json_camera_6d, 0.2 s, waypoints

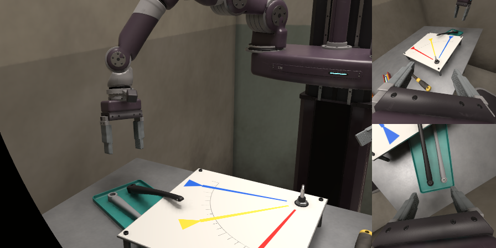R -161 59 941, 6 99 9, -78 10 -62, 80. L 401 31 763, -87 49 0, 2 4 100, 94. Camera 497, -2 -94 -33
{"right": {"position": [-0.161, 0.059, 0.941], "rotation": [0.621, 0.035, -0.783, -0.782, 0.101, -0.616], "gripper": 0.080}, "left": {"position": [0.401, 0.031, 0.763], "rotation": [-0.489, -0.871, 0.041, 0.018, 0.037, 0.999], "gripper": 0.094}}

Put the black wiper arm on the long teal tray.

{"right": {"position": [-0.155, 0.088, 0.945], "rotation": [0.609, 0.000, -0.793, -0.786, 0.134, -0.603], "gripper": 0.044}, "left": {"position": [0.401, 0.031, 0.763], "rotation": [-0.489, -0.871, 0.042, 0.018, 0.038, 0.999], "gripper": 0.094}}
